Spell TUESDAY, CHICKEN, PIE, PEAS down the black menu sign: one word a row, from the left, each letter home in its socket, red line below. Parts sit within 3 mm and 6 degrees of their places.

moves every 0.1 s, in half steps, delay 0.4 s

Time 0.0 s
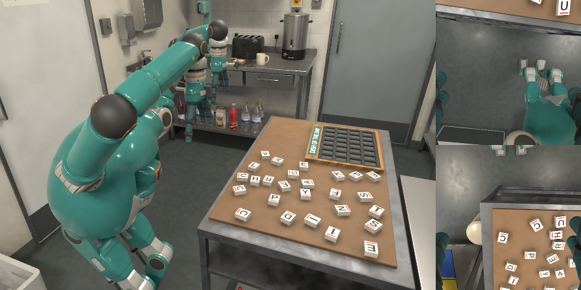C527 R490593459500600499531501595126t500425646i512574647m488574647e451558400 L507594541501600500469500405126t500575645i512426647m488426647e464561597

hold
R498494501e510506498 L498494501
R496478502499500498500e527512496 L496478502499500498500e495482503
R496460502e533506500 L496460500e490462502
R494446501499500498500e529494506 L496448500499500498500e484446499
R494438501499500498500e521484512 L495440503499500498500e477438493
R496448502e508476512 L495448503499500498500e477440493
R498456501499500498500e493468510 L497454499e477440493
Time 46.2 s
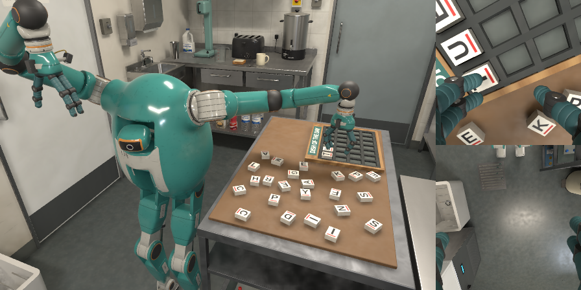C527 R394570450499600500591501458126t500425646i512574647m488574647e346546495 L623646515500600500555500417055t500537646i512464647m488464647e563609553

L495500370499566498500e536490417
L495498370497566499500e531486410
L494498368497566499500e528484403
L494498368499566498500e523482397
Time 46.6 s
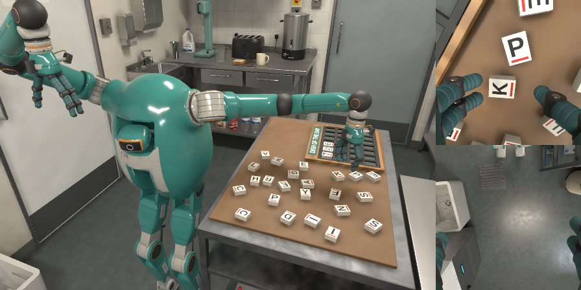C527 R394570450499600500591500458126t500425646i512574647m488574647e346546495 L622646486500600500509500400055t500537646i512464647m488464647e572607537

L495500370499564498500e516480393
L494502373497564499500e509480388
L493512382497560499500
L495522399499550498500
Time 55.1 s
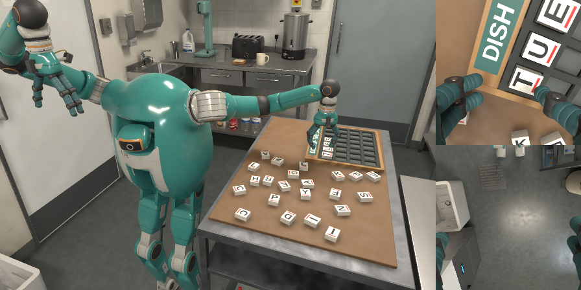C527 R394570450500600500591501458126t500425646i512574647m488574647e345547494 L607646524501600501600499500055t500537645i512465646m488464647e551618563

L437500393499470503500e541482461
L437500393499468503500e546478452
L438500394499468503500e548474442
L438500396499468503500
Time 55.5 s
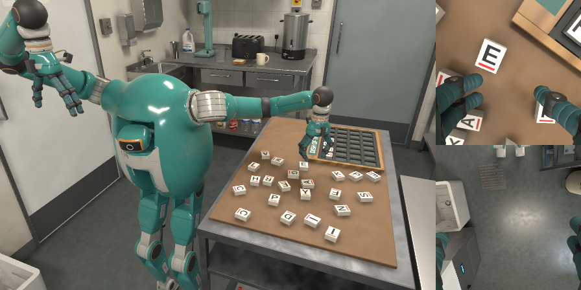C527 R394570450499600500591501458126t500425646i512574647m488574647e346546495 L593646501501600501597499523055t500537645i512465646m488464647e557617558

L438500394498470501500
L439498394498470501500
L440498395499468503500
L439500398501468502500e536464402
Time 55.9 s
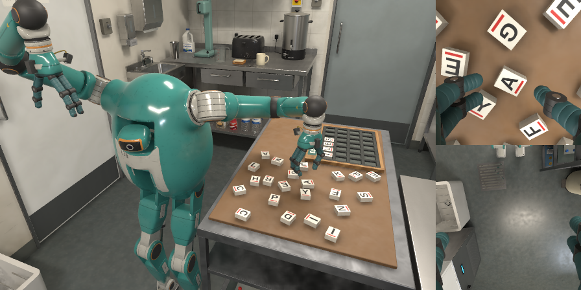C527 R394570450499600500591501458126t500425646i512574647m488574647e345546494 L580646478500600501589499545055t500537645i512465646m488464647e567612545

L444512407500472500500e528460408
L452522421500476500500e516478422
L466524441498482501500
L478522462498488501500
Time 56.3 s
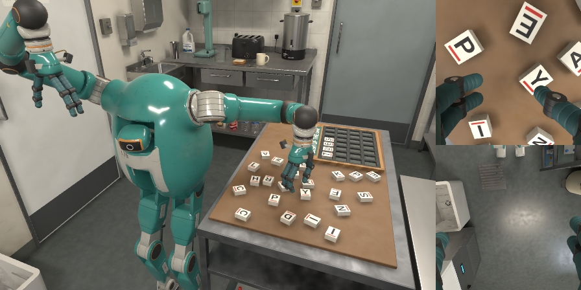C527 R394570450499600500591501458126t500425646i512574647m488574647e345546494 L567646455500600500577500564055t500537645i512465646m488464647e576609523

L489512481
L497504495
hold
hold
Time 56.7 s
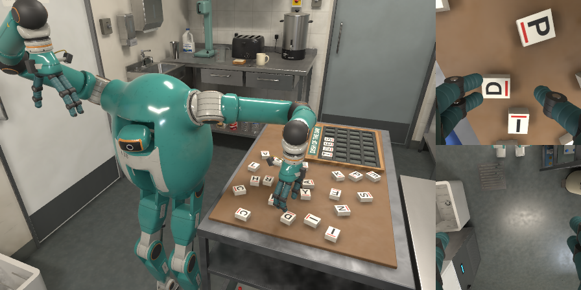C527 R394570450500600500591501458126t500425646i512574647m488574647e345547494 L558650440500600501566499575055t500537645i512465646m488464647e578606509

L507520492t500496500i500504500m500504500
L513536485t500493500i500506500m500507500
L508536489t500493499m500506499
L503524496t500498500i500502500m500503500
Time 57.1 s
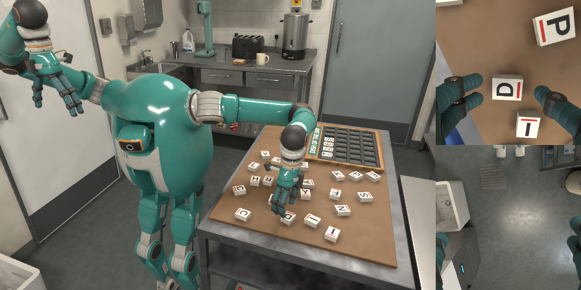C527 R394570450500600500591501458126t500425646i512574647m488574647e345546494 L557651439500600500565500576055t500537645i512465646m488464647e578606509

L500512500t500495500i500505500m500505500
hold
Lt500498500i500502500m500502500
Lt500490497i500507498m500508498
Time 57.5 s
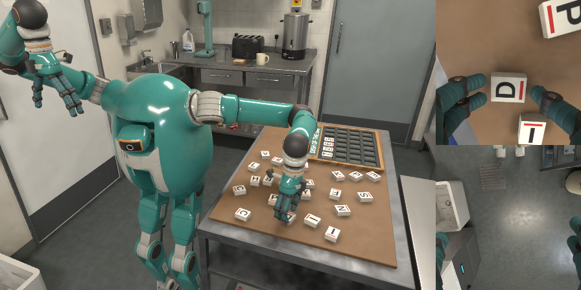C527 R394570450500600500591501458126t500425646i512574647m488574647e345547494 L559658437500600500565500576044t500530645i512470646m488470646e578608508

Lt500485495i500511497m500512497
L500498500t500487496m500511497
L500490500i500510498
L501480502t500489497
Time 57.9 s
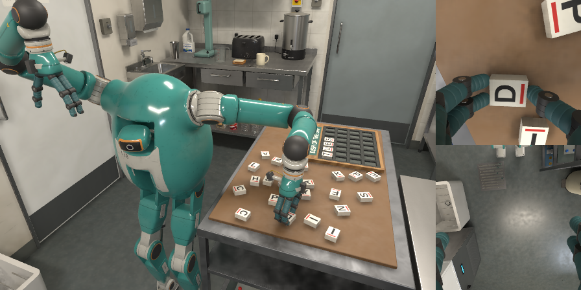C527 R394570450500600500591501458126t500425646i512574647m488574647e345546494 L559658437500600500565500576038t500528645i512473646m488473647e578608508

L506472513500502500500i500509498m500509498
L514466526500506500500i500508498
L526466547500512500500t500490497
L537468565500518500500m500508498
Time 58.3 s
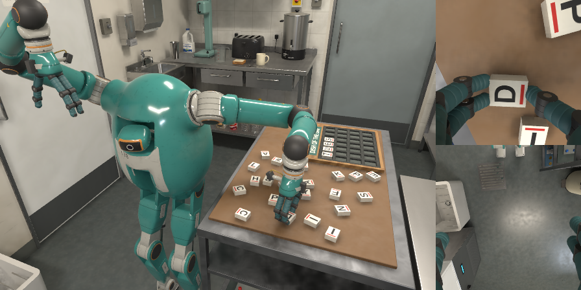C527 R394570450500600500591501458126t500425646i512574647m488574647e345546494 L559657437500600500565500576035t500526645i512474646m488474646e578607508

L546472584500522500500t500490498
L555478598500526500500i500507499
L560482609500528500500
L562486614502530499500t500491498
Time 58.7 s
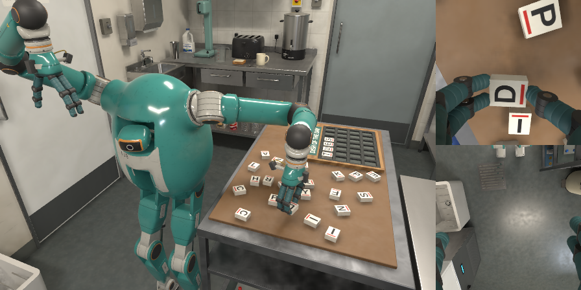C527 R394570450500600500591501458126t500425646i512574647m488574647e345546494 L563650444500600500570500572035t500526645i512474646m488474646e577607518

L563492616502530499500t500492498m500507499
L565498615500530500500i500506499m500506499
L565502615499532498500t500493498i500505499
L564502614501532497500t500494499m500505499e446502569
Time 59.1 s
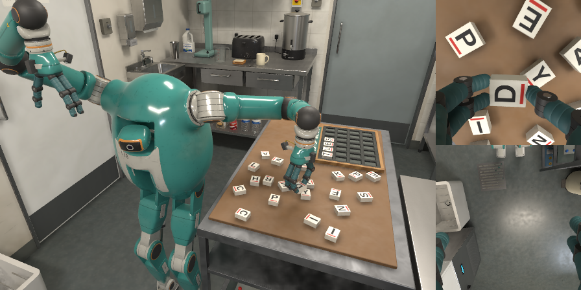C527 R394570450500600500591500458126t500425646i512574647m488574647e345547494 L575645466500600499582501557035t500526645i512474646m488474646e570608541

L564500614501530497500i500505499e452512553
L564500614500530500500t500495499i500504499e458516542
L565502615500532500500m500504499e464514532
L567502615501532497500e473510523
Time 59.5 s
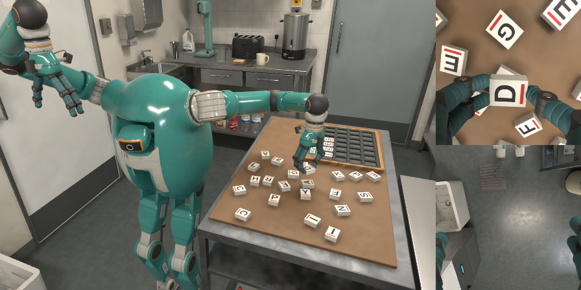C527 R394570450500600500591500458126t500425646i512574647m488574647e345547494 L588644491500600499593500537036t500527645i512474647m488474647e558608559

L567500615501532497500t500495499i500503499e481506516
L565500615501530497500t500496499e489500510
L565502615501530497500e498496501
L567502616501532497500e508494494
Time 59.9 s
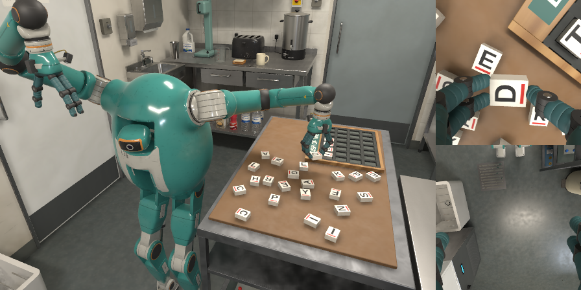C527 R394570450500600500591500458126t500425646i512574647m488574647e345546495 L602644516499600499599501515036t500527646i512474647m488474647e550611566

L569500616503532496500t500495498i500504499e520488486
L568502612503530496500t500494498e531484477
L563506601503528496500t500493498i500505499m500505499e537480470
L554514587503524496500t500492498i500506499m500507499e539478464
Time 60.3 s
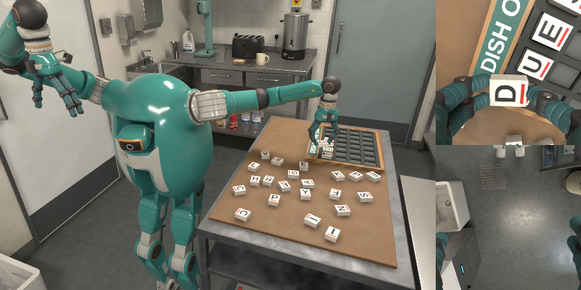C527 R394570450500600500591500458126t500425646i512574647m488574647e345547494 L615645542499600499600501493037t500527646i512473646m488474647e550610567

L540518563503518496500t500491498i500507499e529482471
L526520541504512494500e517492483
L516512519t500492498i500506499e506500495
L506504504
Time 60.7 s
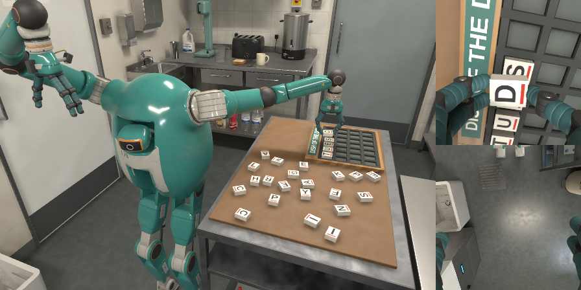C527 R394570450500600500591500458126t500425646i512574647m488574647e345546494 L628645565499600499596500472036t500527645i512474646m488474647e557606561

L502502499502502499500t500494499i500505499m500505499
Li500504499
L502498499t500495499m500504499
L501500497t500495499i500503499
